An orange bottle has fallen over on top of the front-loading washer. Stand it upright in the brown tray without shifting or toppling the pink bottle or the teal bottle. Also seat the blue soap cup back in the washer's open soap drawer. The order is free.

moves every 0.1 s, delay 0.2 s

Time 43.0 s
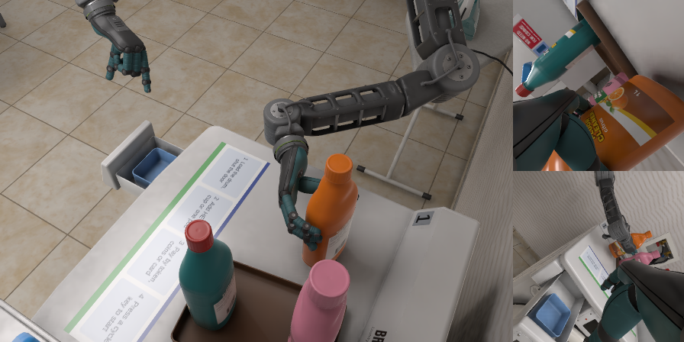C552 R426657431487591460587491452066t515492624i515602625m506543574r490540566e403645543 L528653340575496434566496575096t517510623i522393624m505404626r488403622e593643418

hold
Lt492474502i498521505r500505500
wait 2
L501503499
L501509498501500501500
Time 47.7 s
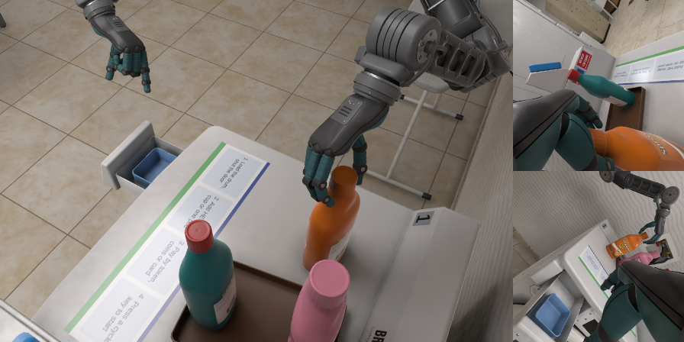C552 R426657431487591460587491452066t515492624i515602625m506543574r490540566e403645543 L527630341515591462590503544050t515486625i521421626m504421625r488420622e603633415

hold
L500501501
L500502501
hold
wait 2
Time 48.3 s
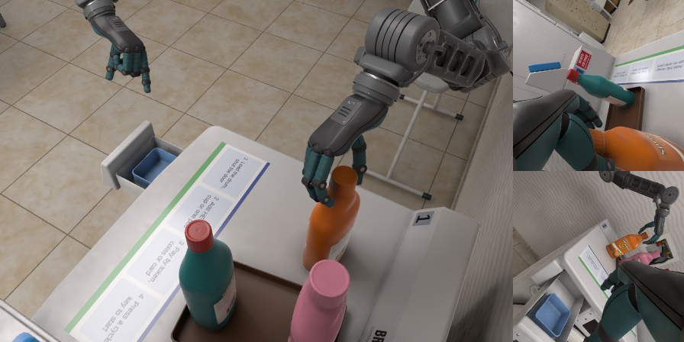C552 R426657431487591460587491452066t515492624i515602625m506543574r490540566e403645543 L527631341516591462590503544050t515486625i521421626m504421625r488420622e603633415

Lt500495500i500505500m500505500r500505500
hold
Lt500495500i500506500m500505500r500505500
Lt500495500i500506500m500505500r500505500
Lt500495500i500506500m500505500r500505500
Lt500500499i500506500m500505500r500505500
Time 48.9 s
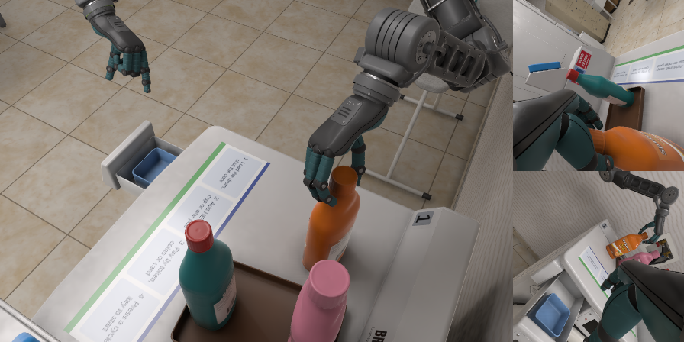C552 R426657431487591460587491452066t515492624i515602625m506543574r490540566e403645543 L527631341516591462590503544041t515482625i521427626m504426625r488425622e603633415

Li500506500m500505500r500505500
Li500506500m500505500r500505500
Li500502500m500505500r500505500
Lm500505500r500505500
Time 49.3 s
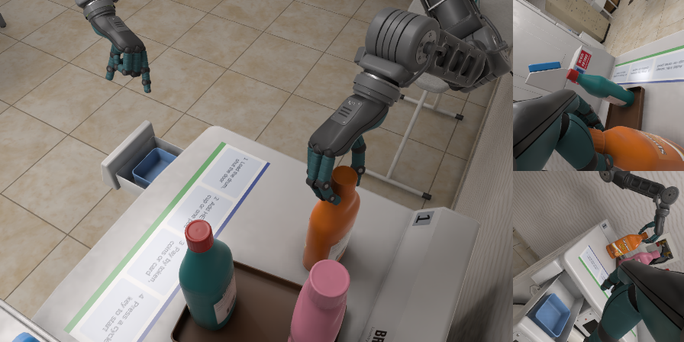C552 R426657431487591460587491452066t515492624i515602625m506543574r490540566e403645543 L527631341516591462590503544034t515482624i521433626m504433625r488432622e603633415

Lt500494500i500506499m500501500r500507500
Lt501482497i500513496m500504498
Lt502471493i499519494m500507497
Lt503469491i499520493m500509496
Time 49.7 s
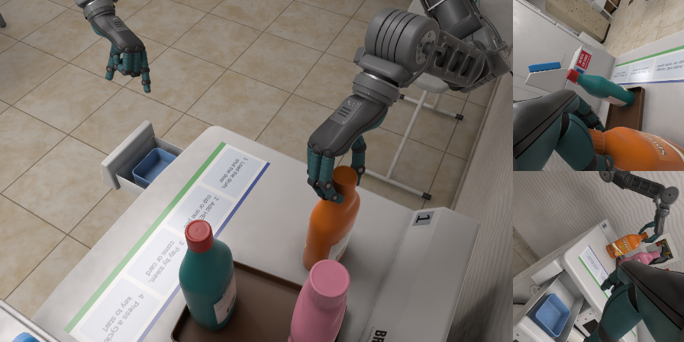C552 R426657431487591460587491452066t515492624i515602625m506543574r490540566e403645543 L527631341515591462590503544031t515481624i521435626m504435626r488439622e603633415

Lt503468490i499521492m500511496r500502500
Li499522492
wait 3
L498489500500498500500
L494479500500496500500
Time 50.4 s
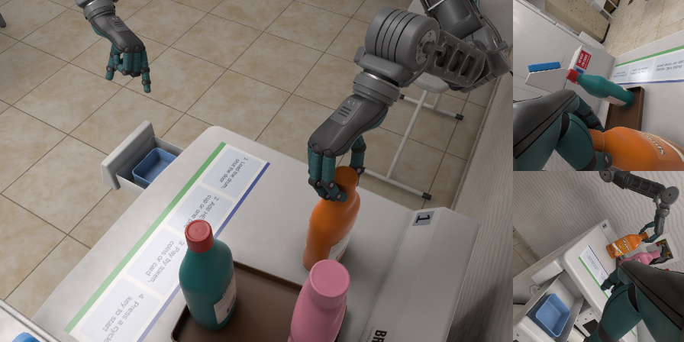C552 R426657431487591460587491452066t515492624i515602625m506543574r490540566e403645543 L527631341516591463590503544028t515479624i520436626m503436626r488442622e603633415

L482470500499491501500
L471470500499487501500
L463477502499484500500
L463487503499484500500t500469490
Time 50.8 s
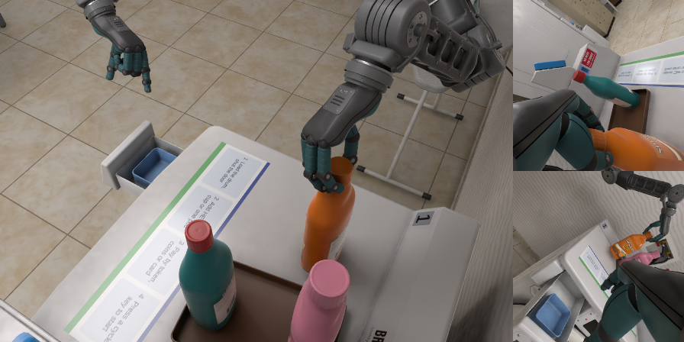C552 R426657431487591460587491452066t515492624i515602625m506543574r490540566e403645543 L521623342520592465584503554028t517479624i520436626m503436626r488443622e594629411

L469493502499487500500
L479496501500491500500
L489496500
L496496499499499499500
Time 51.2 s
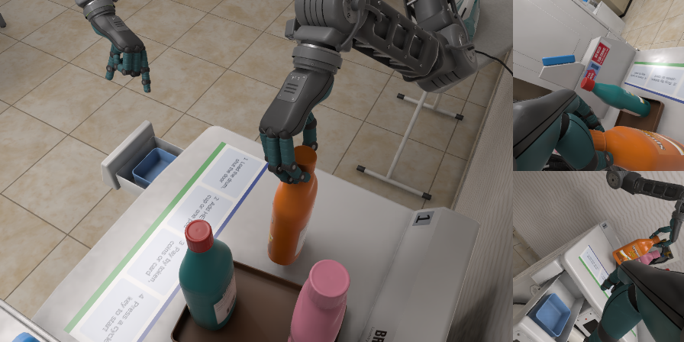C552 R426657431487591460587492452066t515492624i515602625m506543574r490540566e403645543 L509620343526592470572503570028t517479624i520436626m503436626r488443622e581627409

L500496499t499469490r500501500
hold
hold
L499497500
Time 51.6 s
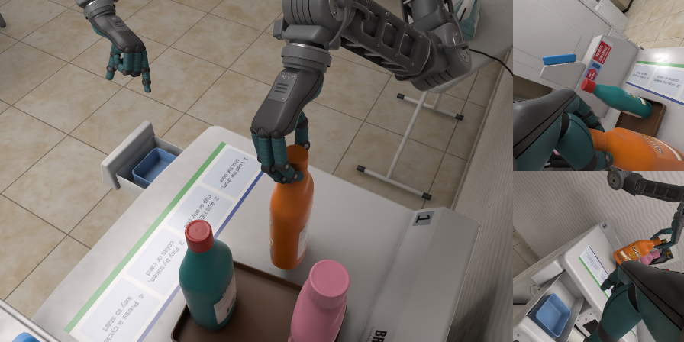C552 R426657431487591460587491452066t515492624i515602625m506543574r490540566e403645543 L509620343527591469572503570028t516479624i520436626m503436626r488443622e580626409

hold
hold
L499496499t499469490m501511495
hold
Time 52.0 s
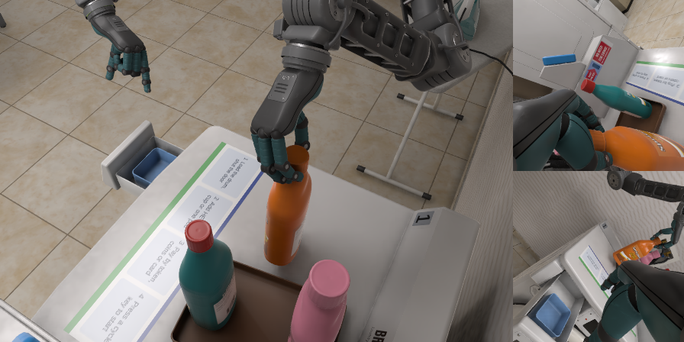C552 R426657431487591460587491452066t515492624i515602625m506543574r490540566e403645543 L509621343526591469572503569028t516479624i520436626m503436626r488443622e580626409

hold
hold
L496496488
L492496475500501500500
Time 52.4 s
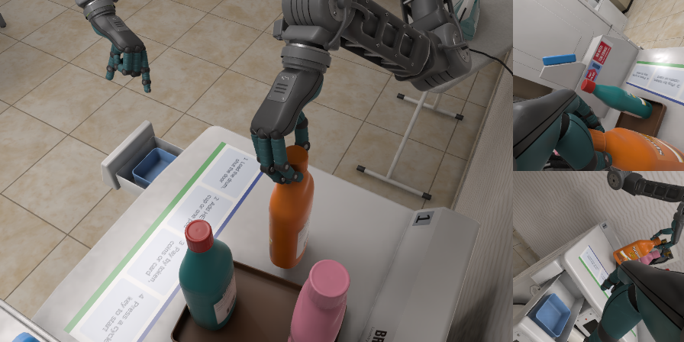C552 R426657431487591460587491452066t515492624i515602625m506543574r490540566e403645543 L508621342526591469572503569028t515479624i520436626m504436626r488443622e580626409

L487496463500502500500
L484497458
L482498456
L481498456
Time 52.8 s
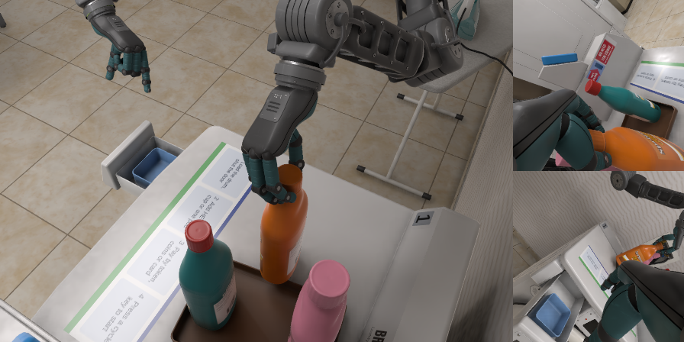C552 R426657431487591460587491452066t515492624i515602625m506543574r490540566e403645543 L504620330526592469573502568028t514479624i520436626m504436626r488443622e572621407

L481500459
L483502462
L488508474
L494514488
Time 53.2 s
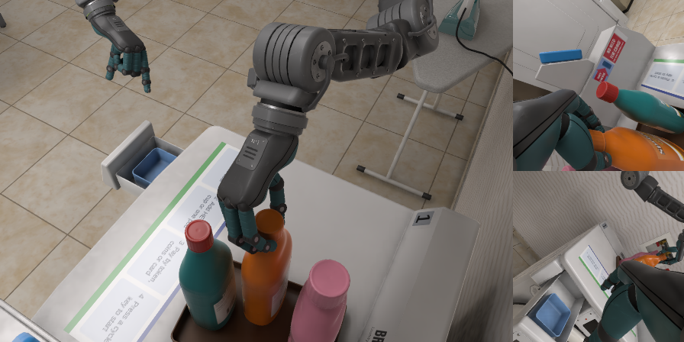C552 R426657431487591460587492452066t515492624i515602625m506543574r490540566e403645543 L497622311526592470573502568028t514479624i520436626m504436626r488443622e556609408

L498516497
L499513500
L499506498
L501502496
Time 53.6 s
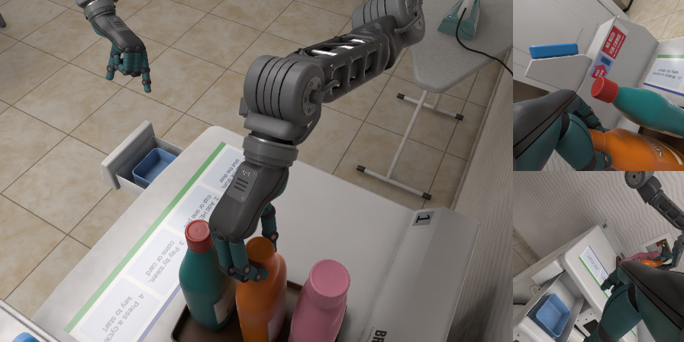C552 R426658431487591460587491452066t515492624i515602625m506543574r490540566e403645543 L496628310526592469573503568028t514479624i520436626m504436626r488443622e554609409

L502502497i501520493m501512494
hold
Lt504469490r500505498
hold
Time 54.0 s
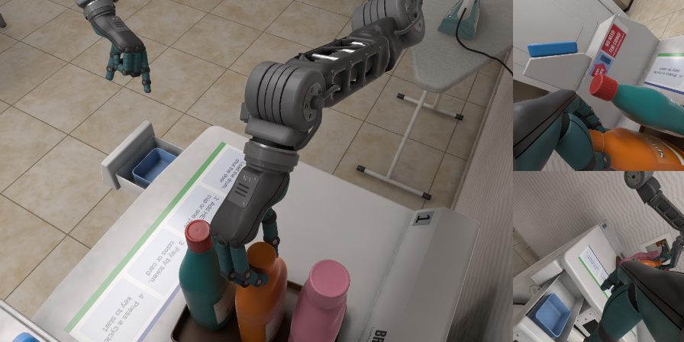C552 R426657431487591460587491452066t515492624i515602625m506543574r490540566e403645543 L496629309526591469573503568028t513479624i522437626m505436626r487442622e553609409

L500505499t503473493i498517494m500511495r500503498
Lt501487498i499507498m500505498r501500500
Lt500499500i500499500m500499500r500498501
Lt500501499i500497500m500497500r500496501
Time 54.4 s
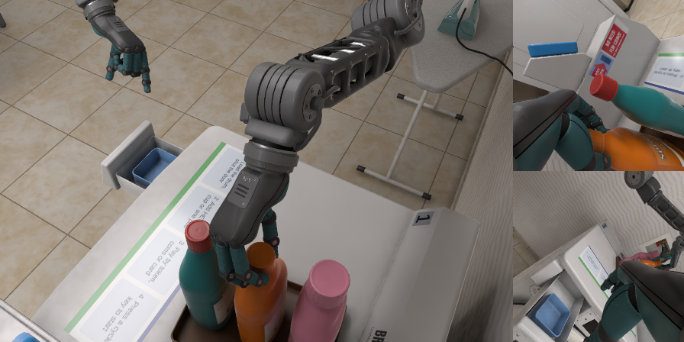C552 R426657431487591460587491452066t515492624i515602625m506543574r490540566e403645543 L496629308526591468573503568029t512481624i522438626m505436625r487443622e553608409

Lt500503499i501495500m500495500r500495500
Lt502509500i500485500m500487500r499481500
Lt504519500i499475499m500483500r500470499
Lt504518500i499480499m500484500r500475499
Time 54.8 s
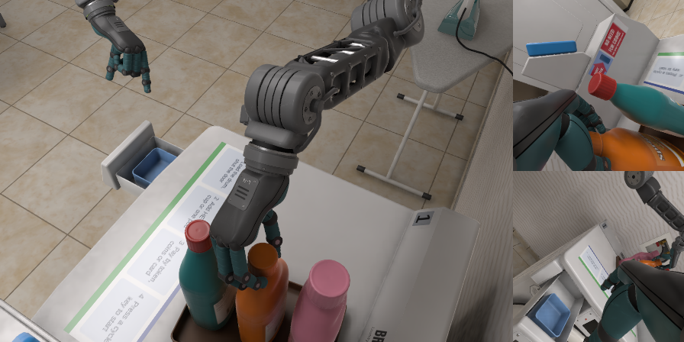C552 R426657431487591460587491452066t515492624i515602625m506543574r490540566e403645543 L496630308526591469573503568040t512485624i523431626m505430626r487436622e553609409

Lt502506500i499489499m499488500r501486499
Lt500497500i499498500
L500499500t500494500
L500491501
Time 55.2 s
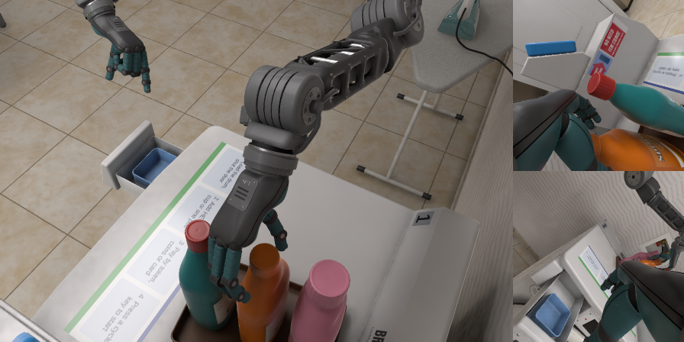C552 R426657431487591460587491452066t515492624i515602625m506543574r490540566e403645543 L496630308526591469573503568072t515498624i522411625m504412626r487411621e553609409

L501479501
L502466504
L504460509
L508466519
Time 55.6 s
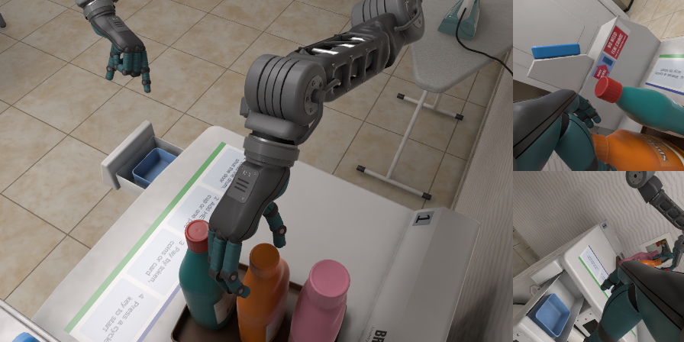C552 R426657431487591460587491452066t515492624i515602625m506543574r490540566e403645543 L496623309526591469573503568069t515495624i521412625m504411626r488411621e553605409

L512480530
L517491538e539528494
L519492545
L522492550
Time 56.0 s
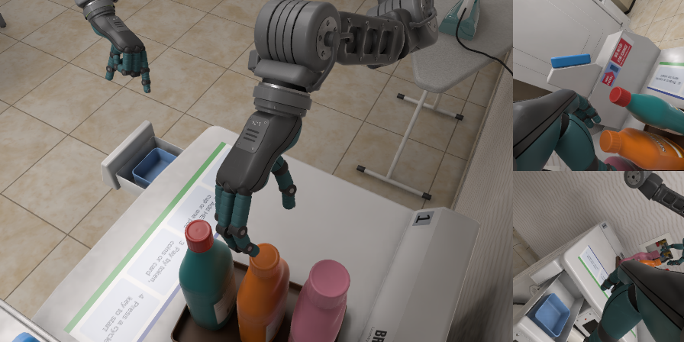C552 R426657431487591460587491452066t515492624i515602625m506543574r490540566e403645543 L501613320526591468573503568069t515495624i521412625m504411626r488411621e563611407

L521492552
L521494549
L516495539
L511497527
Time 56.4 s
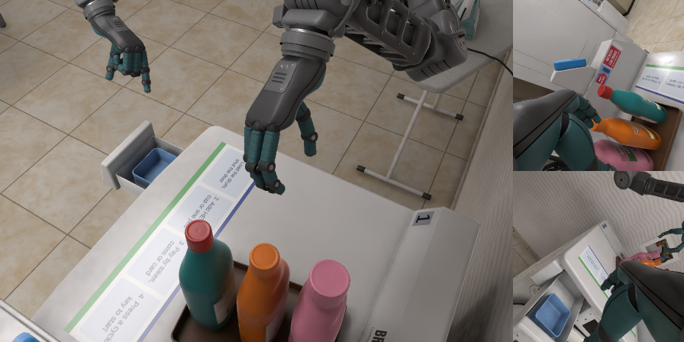C552 R426657431487591460587491452066t515492624i515602625m506543574r490540566e403645543 L509610340526591468573504568069t515495624i521412625m504411626r488411621e577620407

L506498514
hold
L500500501
hold
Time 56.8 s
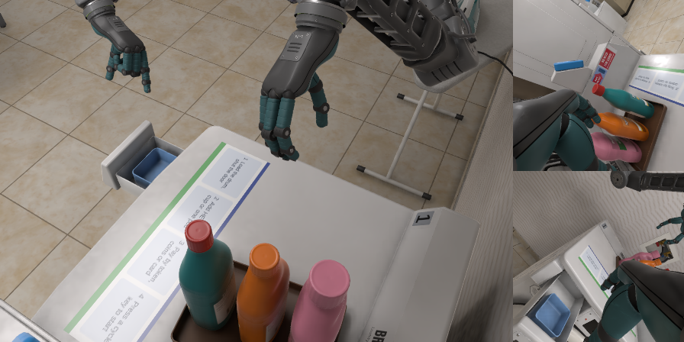C552 R426657431487591460587491452066t515492624i515602625m506543574r490540566e403645543 L512609348526591468573503568069t515495624i521412625m504411626r488411621e581622407

hold
hold
hold
hold
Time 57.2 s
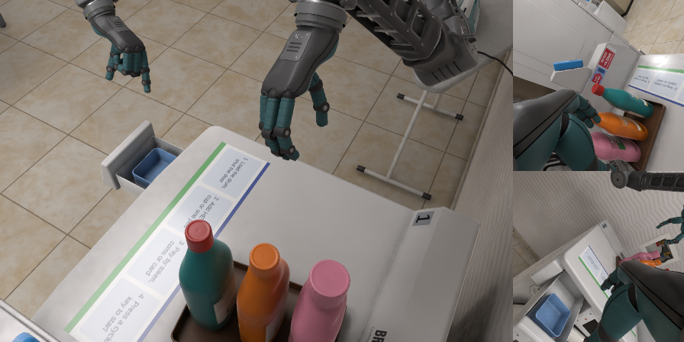C552 R426657431487591460587491452066t515492624i515602625m506543574r490540566e403645543 L512609348526591469573503568069t515495624i521412625m504411626r488411621e581622407

hold
hold
hold
hold
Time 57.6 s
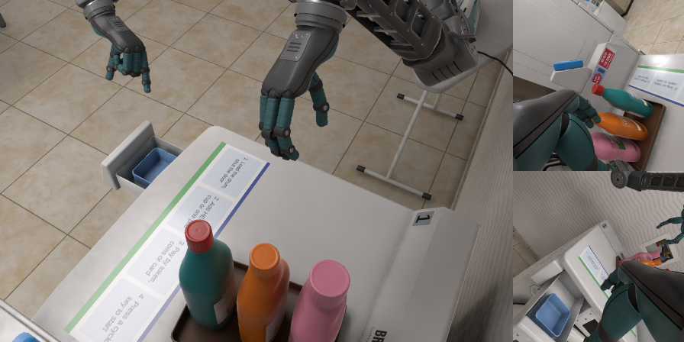C552 R426657431487591460587491452066t515492624i515602625m506543574r490540566e403645543 L512609348526591469573503568069t515495624i521412625m504411626r488411621e581622407

hold
hold
hold
hold
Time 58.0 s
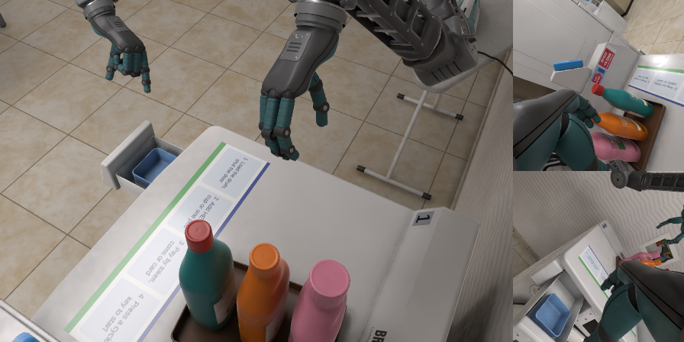C552 R426657431487591460587491452066t515492624i515602625m506543574r490540566e403645543 L512609348526591469573503568069t515495624i521412625m504411626r488411621e581622407

done
